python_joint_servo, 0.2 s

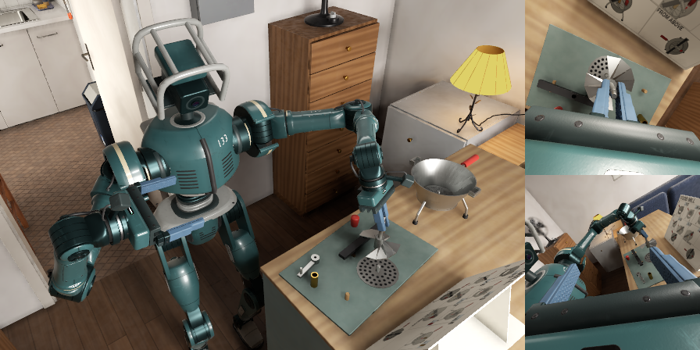R joints 69 39 -14 91 -50 88 -15, 424 -168 457, -8 99 -15, 97 4 -25, 110. L joints 102 58 -89 100 -99 91 61, 522 321 205, 32 12 -94, 34 -94 0, 11. Torso joints 432. Base. Camera 1027 -327 978, -69 39 -61, 52 85 -4
right.servo_j([1.200, 0.689, -0.249, 1.595, -0.870, 1.536, -0.267])
right.gripper.move(0.110)
left.servo_j([1.784, 1.016, -1.551, 1.745, -1.728, 1.585, 1.065])
left.gripper.move(0.011)
torso.move(0.432)
base.move(0.000, 0.000, 0.000)

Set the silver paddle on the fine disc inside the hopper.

left.servo_j([1.811, 1.125, -1.521, 1.726, -1.705, 1.614, 0.926])
left.gripper.move(0.000)
